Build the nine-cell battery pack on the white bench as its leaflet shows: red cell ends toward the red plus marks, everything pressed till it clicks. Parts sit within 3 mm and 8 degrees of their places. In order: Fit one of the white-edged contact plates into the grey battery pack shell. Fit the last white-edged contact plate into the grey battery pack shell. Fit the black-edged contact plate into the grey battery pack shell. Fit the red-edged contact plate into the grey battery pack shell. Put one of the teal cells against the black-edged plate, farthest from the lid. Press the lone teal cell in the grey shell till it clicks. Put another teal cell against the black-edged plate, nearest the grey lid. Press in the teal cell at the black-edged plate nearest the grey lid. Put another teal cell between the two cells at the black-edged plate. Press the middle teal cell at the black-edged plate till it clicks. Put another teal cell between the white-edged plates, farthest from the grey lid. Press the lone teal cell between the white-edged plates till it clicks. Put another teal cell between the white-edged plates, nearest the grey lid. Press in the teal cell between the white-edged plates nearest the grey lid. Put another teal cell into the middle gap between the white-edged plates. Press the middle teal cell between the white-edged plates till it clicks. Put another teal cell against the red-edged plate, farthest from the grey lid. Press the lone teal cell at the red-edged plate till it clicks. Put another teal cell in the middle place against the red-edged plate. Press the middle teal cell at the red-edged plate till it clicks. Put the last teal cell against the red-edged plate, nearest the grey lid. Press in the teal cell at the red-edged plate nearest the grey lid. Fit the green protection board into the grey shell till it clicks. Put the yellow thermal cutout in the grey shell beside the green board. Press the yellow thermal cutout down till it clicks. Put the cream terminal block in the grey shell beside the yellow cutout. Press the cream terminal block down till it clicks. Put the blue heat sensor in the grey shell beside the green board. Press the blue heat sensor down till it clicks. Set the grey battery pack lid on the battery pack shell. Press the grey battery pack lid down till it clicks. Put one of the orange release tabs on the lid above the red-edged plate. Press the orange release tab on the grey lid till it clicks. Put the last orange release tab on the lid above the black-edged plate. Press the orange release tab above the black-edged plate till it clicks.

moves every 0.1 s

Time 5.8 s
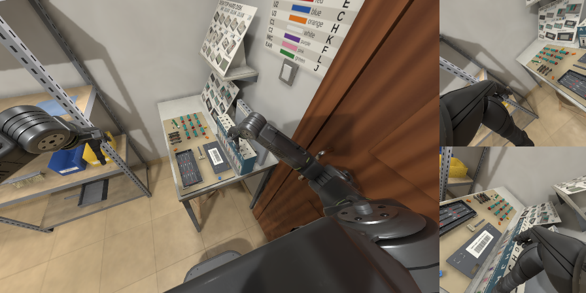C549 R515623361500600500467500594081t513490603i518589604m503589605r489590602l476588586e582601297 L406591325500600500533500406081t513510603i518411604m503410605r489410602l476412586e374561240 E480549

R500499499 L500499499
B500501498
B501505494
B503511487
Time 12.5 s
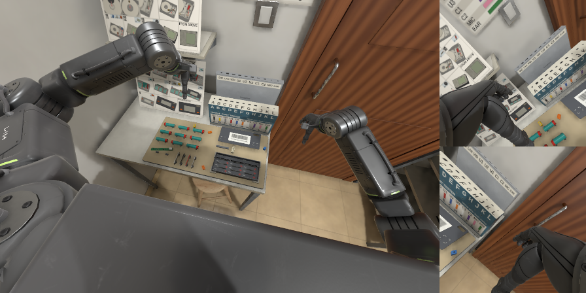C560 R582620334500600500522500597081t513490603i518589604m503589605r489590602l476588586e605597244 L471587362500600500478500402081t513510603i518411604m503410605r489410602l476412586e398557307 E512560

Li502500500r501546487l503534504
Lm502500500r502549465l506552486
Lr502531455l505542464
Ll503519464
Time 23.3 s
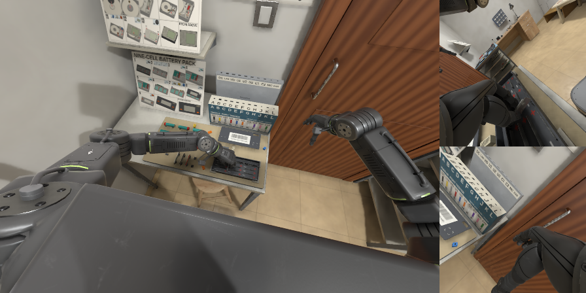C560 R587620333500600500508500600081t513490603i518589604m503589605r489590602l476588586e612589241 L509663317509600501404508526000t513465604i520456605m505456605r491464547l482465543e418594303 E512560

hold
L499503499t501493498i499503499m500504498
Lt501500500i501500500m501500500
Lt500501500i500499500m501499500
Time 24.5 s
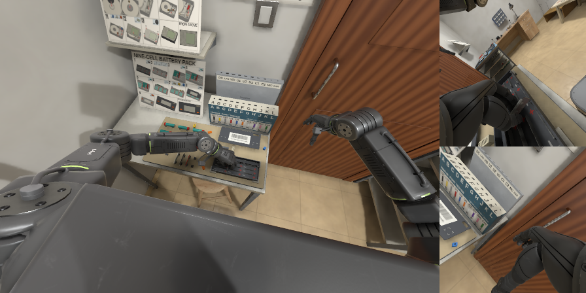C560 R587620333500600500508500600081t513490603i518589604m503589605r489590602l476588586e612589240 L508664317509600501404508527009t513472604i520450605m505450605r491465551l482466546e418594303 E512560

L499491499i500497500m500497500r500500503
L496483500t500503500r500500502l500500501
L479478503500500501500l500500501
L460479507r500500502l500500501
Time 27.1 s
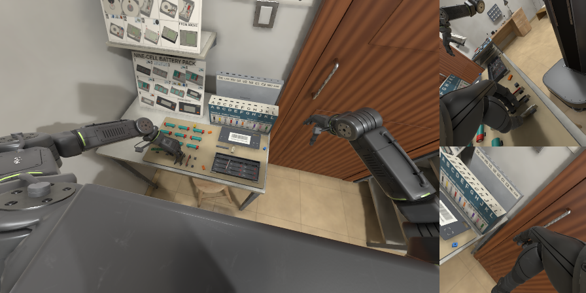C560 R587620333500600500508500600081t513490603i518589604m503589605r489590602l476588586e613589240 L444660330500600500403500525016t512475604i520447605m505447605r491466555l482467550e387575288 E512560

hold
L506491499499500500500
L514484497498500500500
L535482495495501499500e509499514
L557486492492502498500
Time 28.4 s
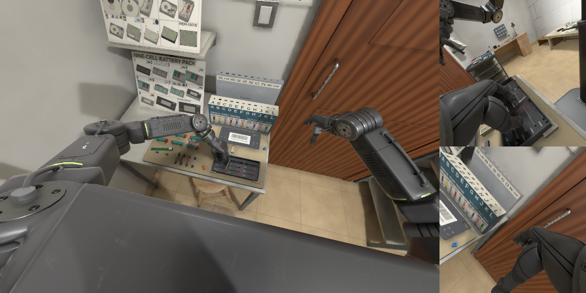C560 R587620333500600500508500600081t513490603i518589604m503589605r489590602l476588586e612589240 L501655320502596472406512533016t512475604i520447605m505447605r491466555l482467550e420589308 E512560

L526508495497501499500
L512506497
hold
hold
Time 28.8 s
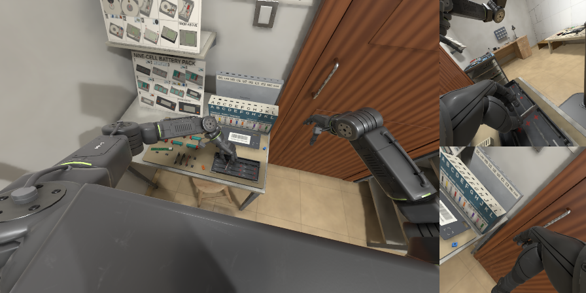C560 R587619333500600500508500600081t513490603i518589604m503589605r489590602l476588586e612589240 L508657319502595469407513534016t512475604i520447605m505447605r491466555l482467550e427591308 E512560

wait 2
L499499499
L499500498t500497500i500502500m500502500
L499508496t500495500i500505500m500504500
L500515494m500504500
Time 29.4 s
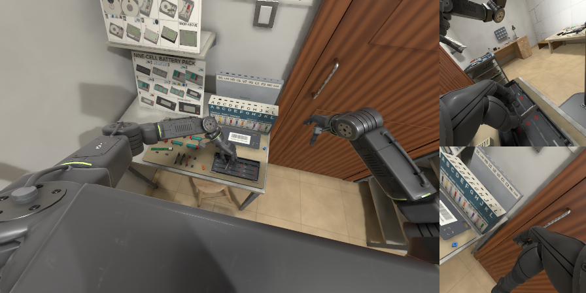C560 R587619333500600500508500600081t513490603i518589604m503589605r489590602l476588586e612589240 L508657319502595469407513533011t513473604i520449605m505448605r491466555l482467550e427592308 E512560

L500517493t500496500i500505500m500505500
L500513494t500496500i500505500m500505500
L499508496t500496500i500505500m500505500
Lt500496500i499505500m500505500
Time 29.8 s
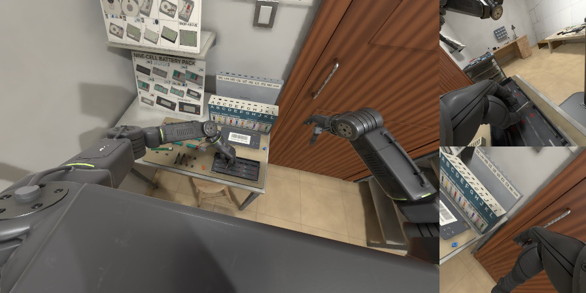C560 R587619333500600500508500600081t513490603i518589604m503589605r489590602l476588586e612589240 L508662317502595469407513533001t513468605i521455606m505454605r491466555l482467550e428594307 E512560

Lt500498500i499503500m500502500
Lt501494498i499503499m500502499l501500499
Lt501488495i498505497m500504497r500500497l501500498
Lt502485493i498507496m499506496
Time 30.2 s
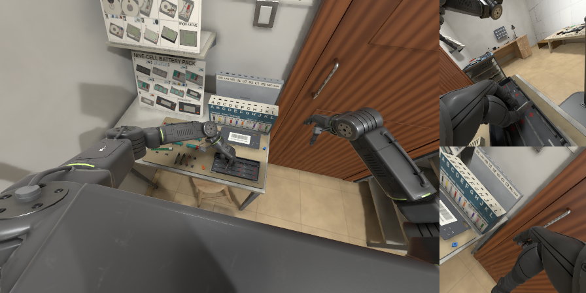C560 R587619333500600500508500600081t513490603i518589604m503589605r489590602l476588586e612589240 L508662317502595469407513533000t513467604i520456606m505456605r491466555l482467549e428594307 E512560

Lt501486494l501500498
Li498508497m499507497r500500498l501500498
Lr500500498
L500497499r500500498l500500498
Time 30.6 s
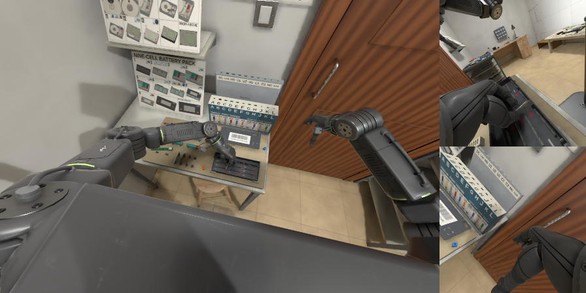C560 R587619333500600500508500600081t513490603i518589604m503589605r489590602l476588586e612589240 L508663317502595469407513533000t512466604i519456605m504456605r492466552l483467547e428594307 E512560

L500494499502500500500
L500490499505499500500r500500498l500500498
L500489498510497501500
L500489497514494502500
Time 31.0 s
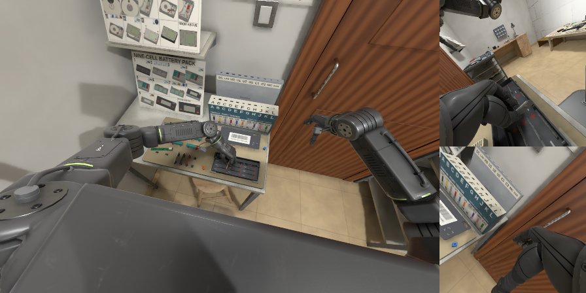C560 R587619333500600500508500600081t513490603i518589604m503589605r489590602l476588586e612589240 L508660317502596473406511533000t512466604i519456605m504456605r492466550l482467545e426593307 E512560

L501491495518493503500r500499498l500499499
L502493495520493503500e485484504
L503495495518494502500
L503497496514496501500
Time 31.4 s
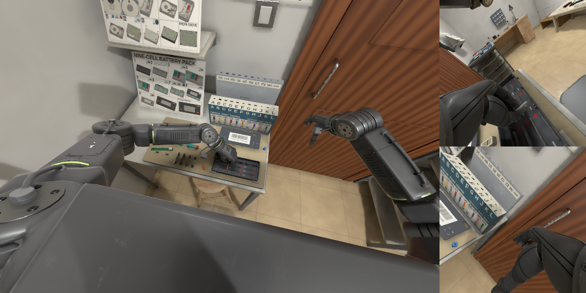C560 R587620333500600500508500600081t513490603i518589604m503589605r489590602l476588586e612589240 L509659317500600493404502527000t512466604i519456605m504456605r492465548l482466544e421589308 E512560

L501498497
L500499498t501487495r500499499l500499499
hold
hold
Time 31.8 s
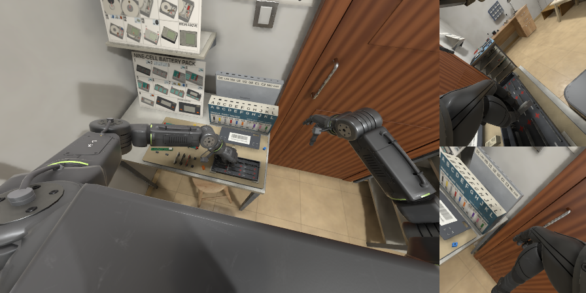C560 R587620333500600500508500600081t513490603i518589604m503589605r489590602l476588586e612589240 L509659317500600500403500526000t512466604i519456605m504456605r492465547l482465543e420588308 E512560

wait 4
L499499499
hold
hold
L498501498500500493500
L497502498500500487500
L497505498500500487500
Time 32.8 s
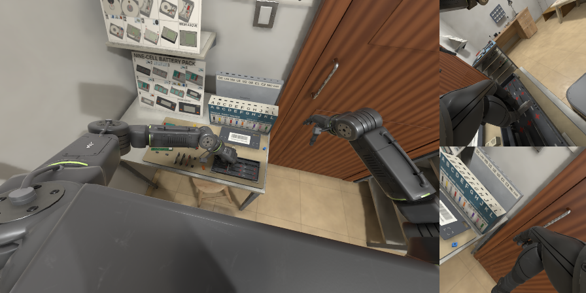C560 R587620333500600500508500600081t513490603i518589604m503589605r489590602l476588586e612589240 L509659316505600499404505526000t512466604i519456605m504456605r492465547l482465543e418589307 E512560

L497507499
L498510499
L499511500
L500510499
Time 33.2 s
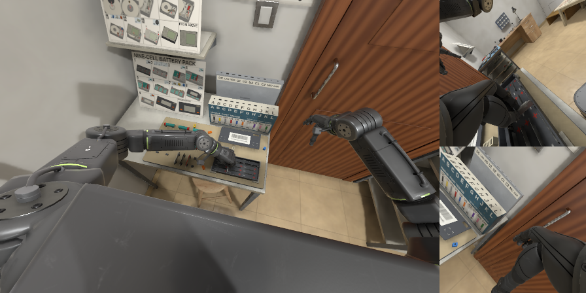C560 R587620333500600500508500600081t513490603i518589604m503589605r489590602l476588586e612589240 L509662316512599499404512526000t512466604i519456605m504456605r492465547l482465543e417591305 E512560

L500508499
L500505499
L499503499
hold
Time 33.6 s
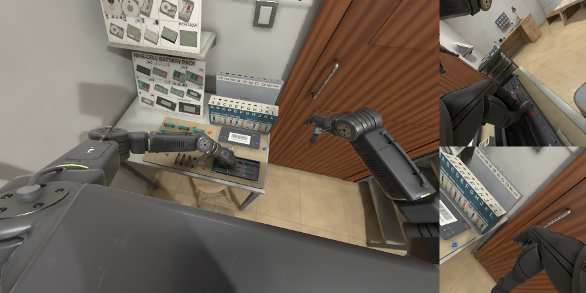C560 R587620333500600500508500600081t513490603i518589604m503589605r489590602l476588586e612589240 L509664316512599499404512526000t512466604i519456605m504456605r492465547l482465543e418592304 E512560

hold
hold
Lt500490497i499506498m500505497r500499500
L500501499t500497499i500502499m500502499r500499500
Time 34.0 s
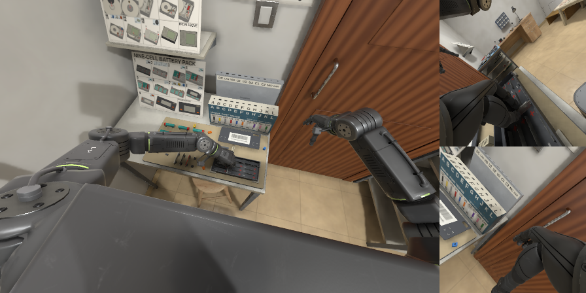C560 R587620333500600500508500600081t513490603i518589604m503589605r489590602l476588586e612589240 L509664316512599499404512526000t512466604i519456606m504456605r492464547l482465543e418592304 E512560

Lt500501500i500499500m500499500r500501500
Li500498500m500499500r500501500
Lt500501500i500498500m500498500
Lt500502500i500498500m500497500
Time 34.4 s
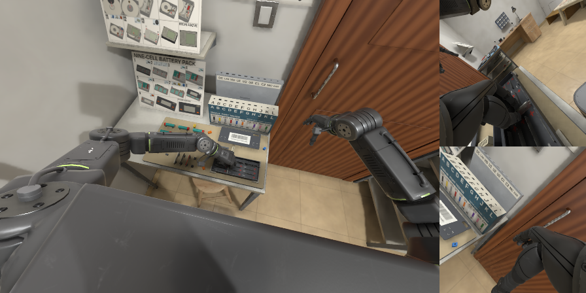C560 R587620333500600500508500600081t513490603i518589604m503589605r489590602l476588586e612589240 L509664316512599499404512526002t512468604i519454605m504454605r492465547l482465543e418592304 E512560

Lt500504500i499496500m500496500
Li500495500m500496500r500500501l500500501
Lt501502500r500500503l500501503
hold
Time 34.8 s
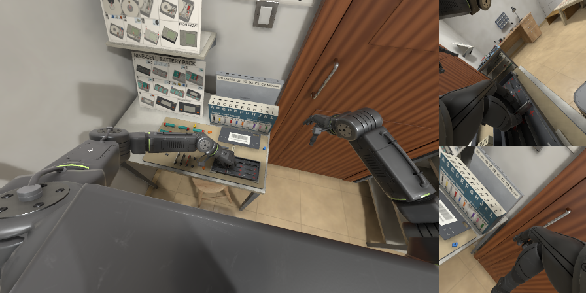C560 R587620333500600500508500600081t513490603i518589604m503589605r489590602l476588586e612589240 L509664316512599499404512526009t512472604i519450605m504450605r492465549l482466545e418592304 E512560

Li501497500r500500503l500500502
L499495499t500503500i501495500m500497500l500500501
L499487499m501497500l500500501
L490480501500500501500i500498500r500500502l500500502
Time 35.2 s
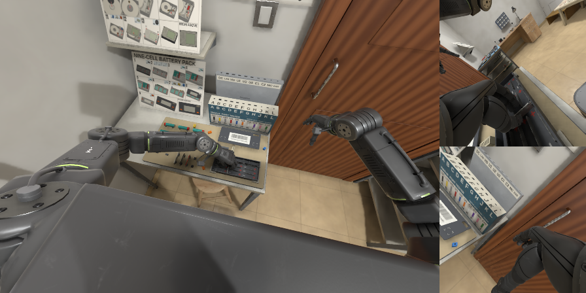C560 R587620333500600500508500600081t513490603i518589604m503589605r489590602l476588586e612589240 L509663316512599500404512526015t512474604i520445605m505447605r492465551l481466546e417592304 E512560

L472478505500500502500e476481500
L450481509500500503500i500501500r500501504l501501503e463477494
L431488512500500503500e455475486
L420494514500500504500
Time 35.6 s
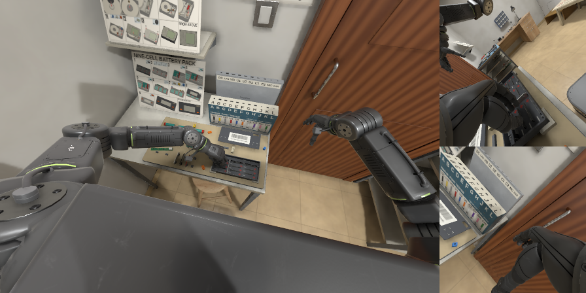C560 R587620333500600500508500600081t513490603i518589604m503589605r489590602l476588586e612589240 L494657320509600500404509526015t512474604i520446605m505447605r492466555l482467550e408585303 E512560

L414497515500500504500
L412499516500500505500
L411499516500500505500
L413500516500500505500
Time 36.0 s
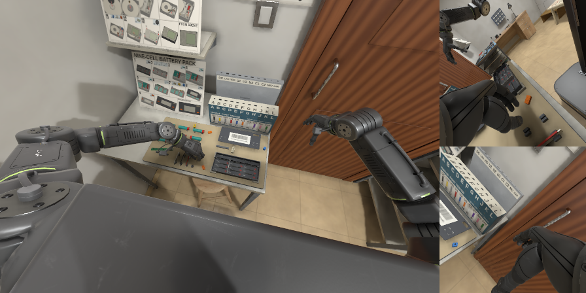C560 R587620333500600500508500600081t513490603i518589604m503589605r489590602l476588586e613589240 L467657325505600500403504525015t512475604i520446605m505447605r492466556l482467550e394578295 E512560

L418500514500500505500
L431502512500500504500e483485486
L450507508500500503500
L469510505
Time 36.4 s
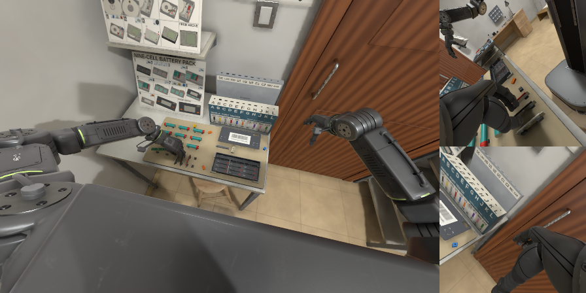C560 R587620333500600500508500600081t513490603i518589604m503589605r489590602l476588586e613589240 L446658329501600500403501525015t512475604i520446605m505447605r492466556l482467550e387574289 E512560

hold
L494505500
L498502499500500501500
hold
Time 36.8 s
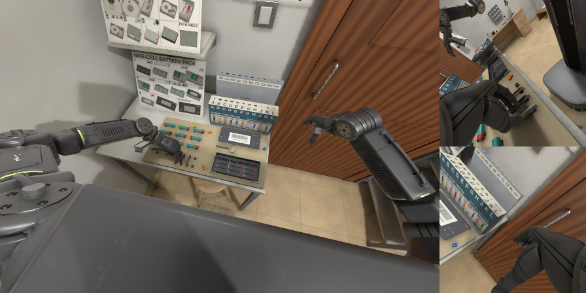C560 R587620333500600500508500600081t513490603i518589604m503589605r489590602l476588586e613589240 L444660330500600500403500525015t512475604i520446605m505447605r492466556l482467550e387574289 E512560

hold
hold
L501508499t500496500i500504500m500505500
L501516499
L501518499t500496500i500505500m500505500
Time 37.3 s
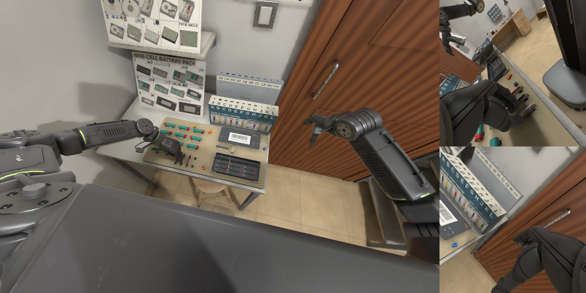C560 R587620333500600500508500600081t513490603i518589604m503589605r489590602l476588586e613589240 L444662330500600500403500525010t512472604i520449605m505450605r492466556l482467550e388575289 E512560

L500514499t500496500i500505500m500505500
L500508499t500496500i500505500m500505500
Lt500496500i500505500m500505500
Lt500496500i500505500m500501500
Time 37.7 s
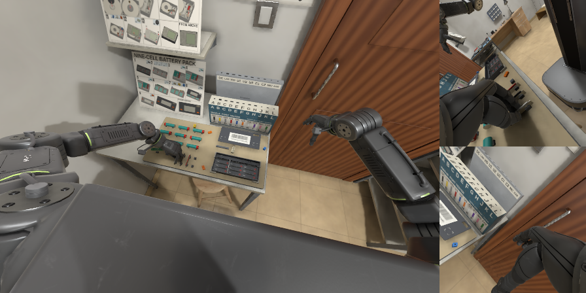C560 R587620333500600500508500600081t513490603i518589604m503589605r489590602l476588586e613589240 L444666330500600500403500525000t512468604i520454606m506455606r492466556l482467550e389577290 E512560

Li500501500
Lt501495498i499503498m499504498r500500499
Lt501490496i498506497m499507497r500500497l500500498
Lt502486494i497508496m499509495
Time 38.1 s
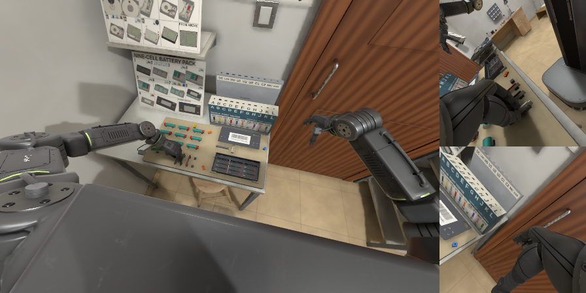C560 R587620333500600500508500600081t513490603i518589604m503589605r489590602l476588586e612589240 L444666330500600500403500525000t512466604i520455605m505455606r492466554l482467549e389577290 E512560

Ll501500498
Lr500500498l501500498
L499496499t502488495m500508496r500500498
L500488499r500500498l500500498
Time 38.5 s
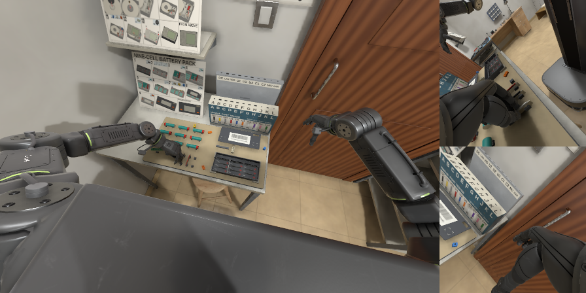C560 R587620333500600500508500600081t513490603i518589604m503589605r489590602l476588586e612589240 L444666330500600500403500525000t512466604i519456605m505456605r492466552l483467547e389577290 E512560

L503480499
L519475496r499500498l500500498
L540475491
L563482487t501487495i499507498r500500498l500499498e513502517
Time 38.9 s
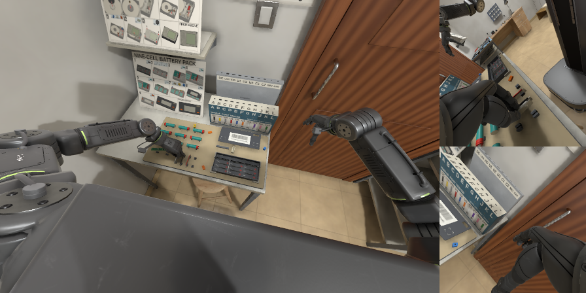C560 R587620333500600500508500600081t513490603i518589604m503589605r489590602l476588586e613589240 L448659329500600500403500525000t513466604i519456605m506456605r492466549l482467545e388575290 E512560

L579490483e523510524
L588495482e533516530
L591497481r500499499l500499499
L592497480
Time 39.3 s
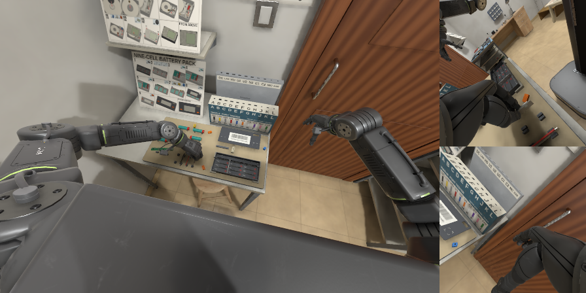C560 R587620333500600500508500600081t513490603i518589604m503589605r489590602l476588586e612589240 L473657324499600500403499525000t513466604i519456605m506456605r492466548l482466543e396578298 E512560

L592498480
L592498480
L591498481r499499499e565522526
L586498481e567519522
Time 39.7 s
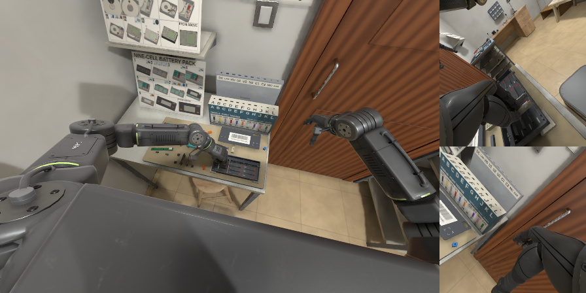C560 R587620333500600500508500600081t513490603i518589604m503589605r489590602l476588586e612589240 L502657318499600500403499526000t513466604i519456605m506456605r492465547l482465543e414586306 E512560

L578499482
L561502486
L542505490
L523505494
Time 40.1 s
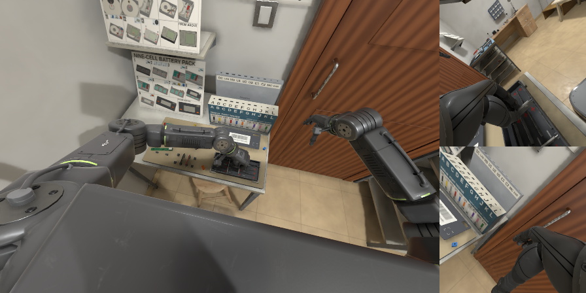C560 R587620333500600500508500600081t513490603i518589604m503589605r489590602l476588586e612589240 L523658313499600500403499526000t513466604i519456605m506456605r491465547l482465543e431591310 E512560

hold
hold
hold
hold
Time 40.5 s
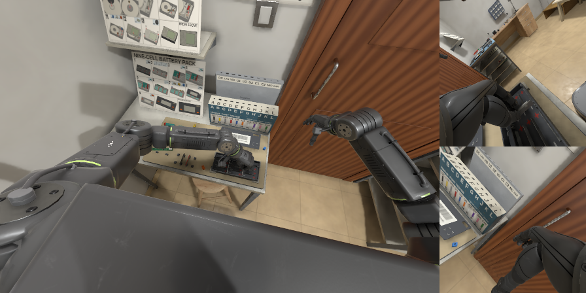C560 R587620333500600500508500600081t513490603i518589604m503589605r489590602l476588586e612589240 L526658312500600500403500525000t513466604i519456605m506456605r491465547l482465543e434592310 E512560

L499504499498502495500
L498509500497503491500
L498512500497503491500
L498512500
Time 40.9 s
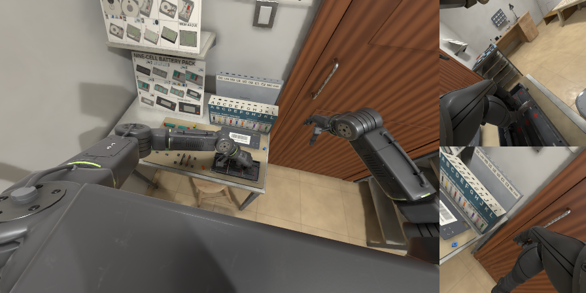C560 R587620333500600500508500600081t513490603i518589604m503589605r489590602l476588586e612589240 L526661312507600497404507528000t513466604i519456605m506456605r491465547l482465543e433593309 E512560

L499510500
L499509499
hold
hold
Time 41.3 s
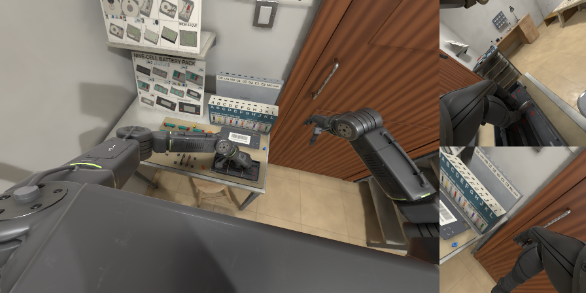C560 R587620333500600500508500600081t513490603i518589604m503589605r489590602l476588586e612589240 L526664312508600497404509528000t513466604i519456606m506456605r491465547l482465543e433595307 E512560

hold
hold
L499500500t500490496i499505498m499505498r500499500
L499501500t500497499i500502499m500502499r500499500
Lt500501500i500499500m500499500r500501500
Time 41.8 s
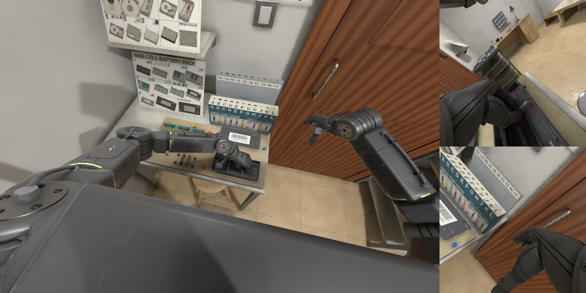C560 R587620333500600500508500600081t513490603i518589604m503589605r489590602l476588586e612589240 L526664312508600497404509528000t512466604i520456606m506456605r491464547l482465543e433595307 E512560

Lt500501500i500499500r500501500
Lt500502500i500498500m500498500
Lt500502500i500498500m500498500
Lt500504500i500494500m500494500r500500501l500500501
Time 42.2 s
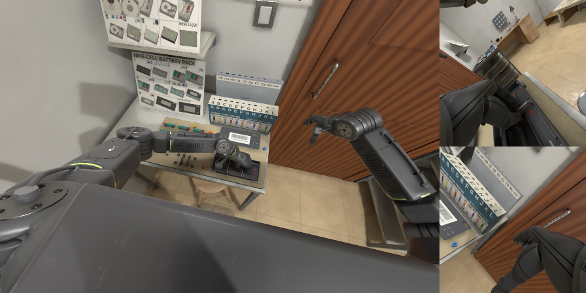C560 R587620333500600500508500600081t513490603i518589604m503589605r489590602l476588586e612589240 L526664312508600497404509528003t512469604i520453606m506454605r491465547l482465543e433595307 E512560

Li500495500r500502502l501502502
Li500497500r500501505l500501504
Lm499499500r500501503l500501503
L499498499t500503500i500496500m499498500r500500502
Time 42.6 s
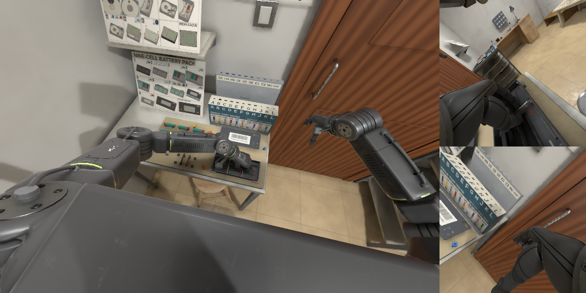C560 R587620333500600500508500600081t513490603i518589604m503589605r489590602l476588586e612589240 L526664312508600497404509528010t512472604i520450605m506449606r491466551l482467546e433595307 E512560

L499489499r500499503l500500503
L494480500m500498500
L473477504500499501500r500499503
L449480508500499502500r500500502l501500501e455480500
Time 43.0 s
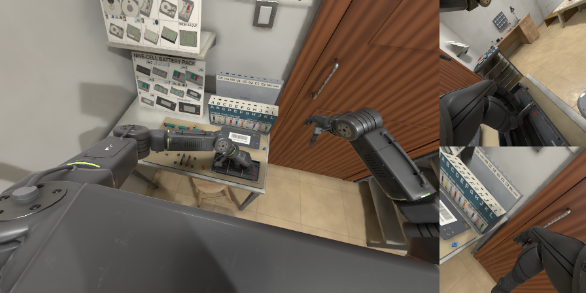C560 R587620333500600500508500600081t513490603i518589604m503589605r489590602l476588586e612589240 L524660313508600497404509528016t512475604i520446605m505447605r492465554l481467549e430593308 E512560

L426487513e441477493
L412493516501499503500r500501501
L405497517501499503500l500500501
L402498517501499504500
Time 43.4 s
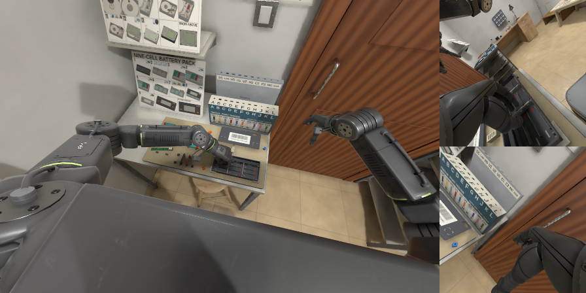C560 R587619333500600500508500600081t513490603i518589604m503589605r489590602l476588586e613589240 L500657318506600498404506527016t512475604i520446605m505446605r492466556l482467550e411586305 E512560

L401499517
L401500517501499504500
L405500517e458474471
L413501516501499503500
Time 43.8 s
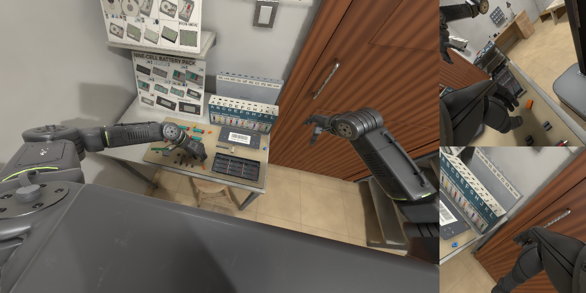C560 R587619333500600500508500600081t513490603i518589604m503589605r489590602l476588586e613589240 L470657324502600500403503526016t512475604i520446605m505446605r492466556l482467550e394578295 E512560

L432505512
L453510508
L474509504500500502500
hold
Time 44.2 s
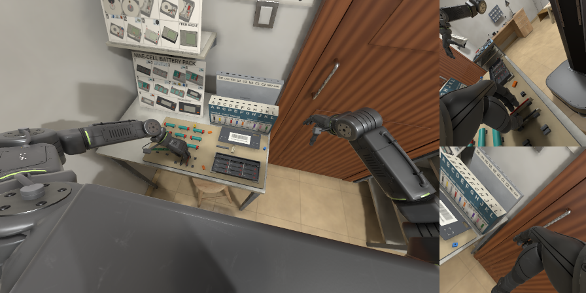C560 R587620333500600500508500600081t513490603i518589604m503589605r489590602l476588586e613589240 L452659328501600500403501525016t512475604i520446605m505446605r492466556l482467550e389575290 E512560

hold
hold
hold
L500508499t500498500i500503500m500503500
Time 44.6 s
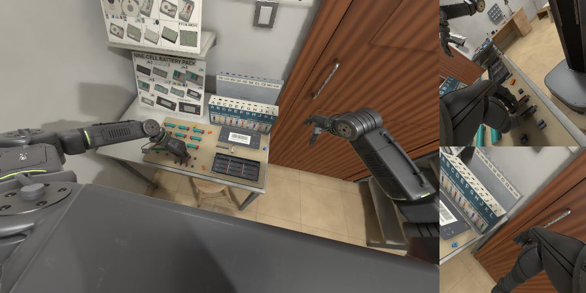C560 R587620333500600500508500600081t513490603i518589604m503589605r489590602l476588586e613589240 L451660328500600500403500525016t512475604i520446605m505447605r492466556l482467550e388575290 E512560

L500515499t500496500i500505500m500506500
L500517499i500505500
L500514500t500496501i500505500m500506500
Lt500496501i500505500m500506500
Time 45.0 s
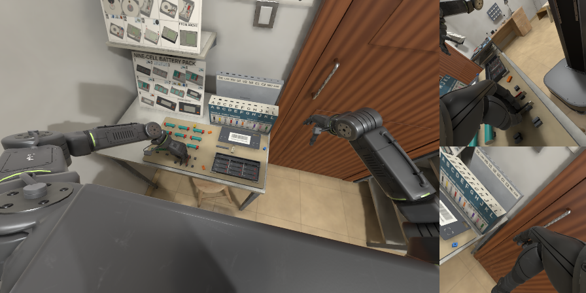C560 R587620333500600500508500600081t513490603i518589604m503589605r489590602l476588586e613589240 L451665328500600500403500525005t512470605i520452606m505453606r492466556l482467550e390578291 E512560

Lt500496500i500505500m500506500
Lt500493499i500506499m500501499
Lt501495498i500502499m500503498r500500499
L499500499t501491497i499503498m499506497r500500498l500500498
Lt502486494i498506497m499509496r500500497
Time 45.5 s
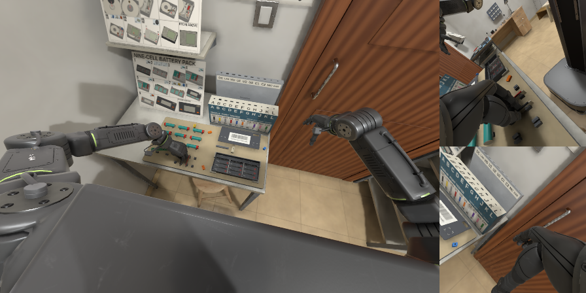C560 R587620333500600500508500600081t513490603i518589604m503589605r489590602l476588586e612589240 L451665328500600500403500525000t513466604i520455605m506455606r492466555l482467550e390578291 E512560

Li498507497l501500498
Lr500500498l501499498
Lr500500498
L499497499r500500498l500500498
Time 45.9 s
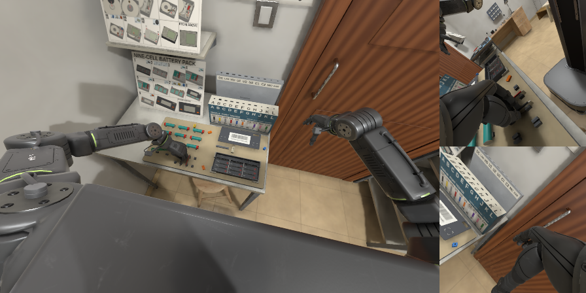C560 R587620333500600500508500600081t513490603i518589604m503589605r489590602l476588586e612589240 L451665328500600500403500525000t513465604i520455605m505456606r492466552l482466547e390578291 E512560

L500488499r500500498l500500498
L503480499
L521475496t501487495m499509495r500500498l500500498
L543477492e508498512
